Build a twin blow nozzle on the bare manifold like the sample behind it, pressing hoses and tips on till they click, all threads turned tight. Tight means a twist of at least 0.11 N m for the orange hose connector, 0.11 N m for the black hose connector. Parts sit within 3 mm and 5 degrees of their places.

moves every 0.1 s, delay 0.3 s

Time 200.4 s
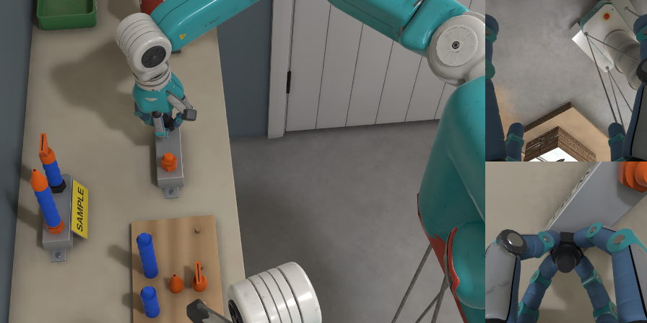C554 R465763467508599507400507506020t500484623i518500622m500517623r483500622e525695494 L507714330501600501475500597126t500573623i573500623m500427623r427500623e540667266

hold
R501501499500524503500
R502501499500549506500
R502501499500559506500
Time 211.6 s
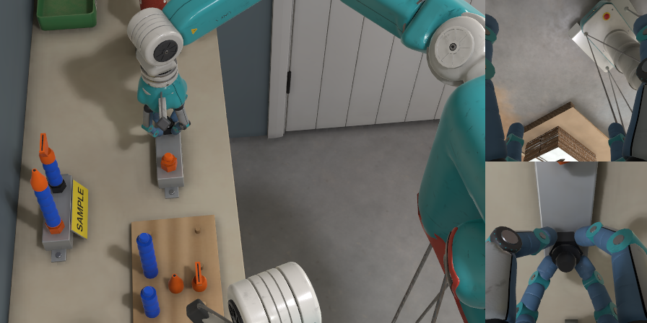C554 R465764467499600500422500563025t500481623i519500624m500519624r481500624e529695497 L507714330501600501475500597126t500573623i573500623m500427623r427500623e540667266

R501499500500536500500t500515491i477500486m500476486r524500486
R501499500500552500500t500516490i476500485m500475485r524500485
R501498500500557500500t500515492r524500486
R501498500500558500500i477500486m500476486
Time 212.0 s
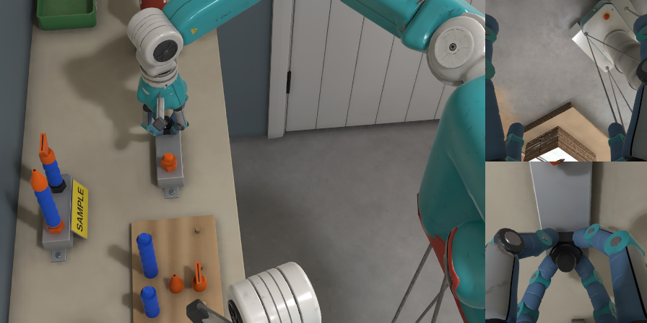C554 R465764467500600500432500573022t500482623i517500623m500518623r483500623e529695497 L507714330501600501475500597126t500573623i573500623m500427623r427500623e540667266

R501498500500557500500r523500487
R501498500500558501500
R501498500501558501500
R501498500500558500500
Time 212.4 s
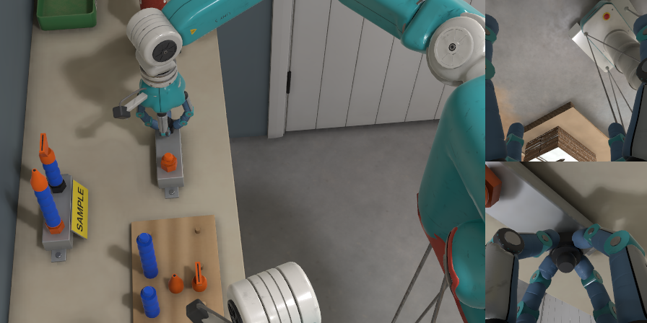C554 R465764467500600500509500600021t500483622i517500623m500517623r483500623e529696497 L507714330501600501475500597126t500573623i573500623m500427623r427500623e540667266

R501498500500557500500
R501498500500558500500
R501498500500558500500
R501498500500557500500
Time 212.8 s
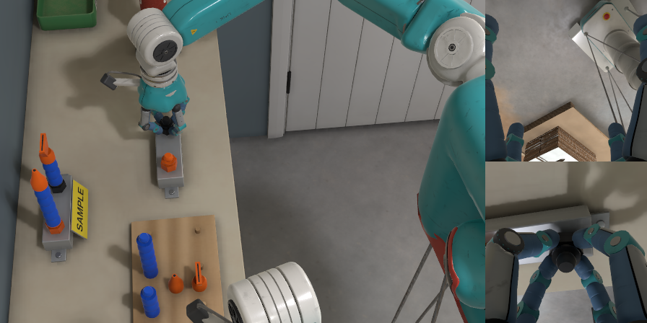C554 R465764467500600500574500567021t500483622i517500623m500517623r483500623e530696497 L507714330501600501475500597126t500573623i573500623m500427623r427500623e540667266

R501498500501558500500
R501498500501558500500
R501498500500557501500
R501498500500558501500
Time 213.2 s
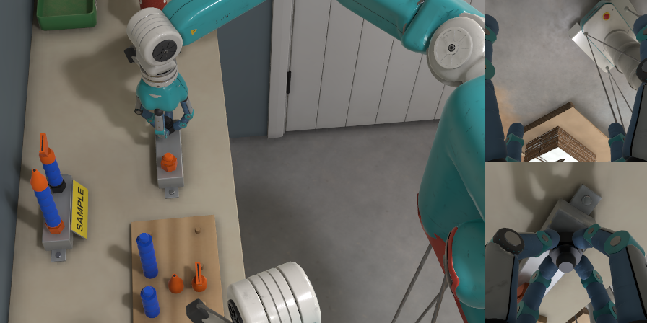C554 R465764467500600500599500488021t500483622i517500623m500517623r483500623e530697497 L507714330501600501475500597126t500573623i573500623m500427623r427500623e540667266

R501498500500558500500
R501498500500558500500
R501498500500558500500
R501498500500558500500e498500499
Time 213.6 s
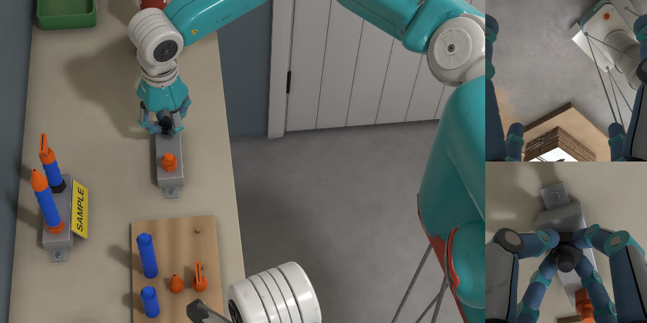C554 R465764467500600500546500411021t500483622i517500623m500517623r483500623e530698497 L507714330501600501475500597126t500573623i573500623m500427623r427500623e540667266

R500498500501558500500
R500498500501544500500t500508496i488500494m500487494r512500494
R501498500500521500500t500501500i499500500m500499500r501500500
Rt500499500i501500500m500501500r499500500
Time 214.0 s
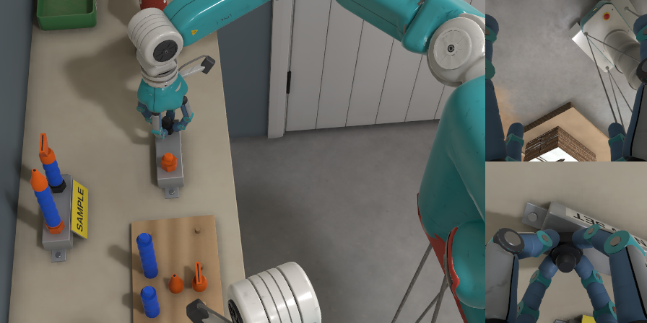C554 R465764467500600500463500407021t500483622i517500623m500517623r483500623e530698497 L507714330501600501475500597126t500573623i573500623m500427623r427500623e540667266

R501499500500498500500t500498500i502500500m500502500r498500500
R501499500500485500500t500497499i503500499m500503499r497500499
R501499500500463500500t500495500i505500500m500505500r495500500
R500498500500448500500t500496500i505500500r495500500
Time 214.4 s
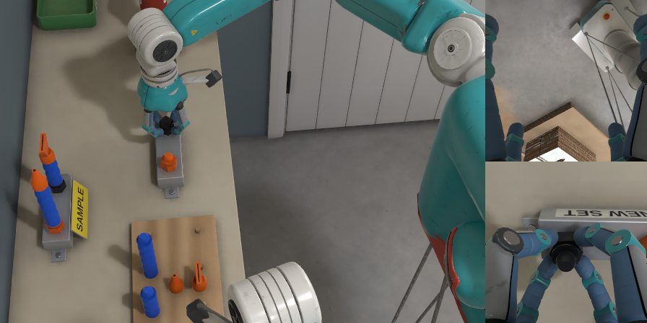C554 R465764467500600500438500421025t500481623i519500624m500519624r481500623e530699497 L507714330501600501475500597126t500573623i573500623m500427623r427500623e540667266

R501498500500443500500m500503500
R501499500500443500500r499500500
R501499500499443500500
R500499501499444500500
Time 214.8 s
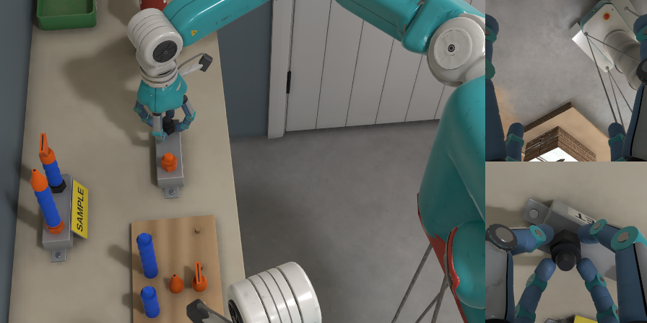C554 R465764467500600500491500400033t500476623i523500623m500523623r476500623e530698497 L507714330501600501475500597126t500573623i573500623m500427623r427500623e540667266

R500498501500443500500
R501498500500443500500
R501499500500442500500
R501499500500443500500
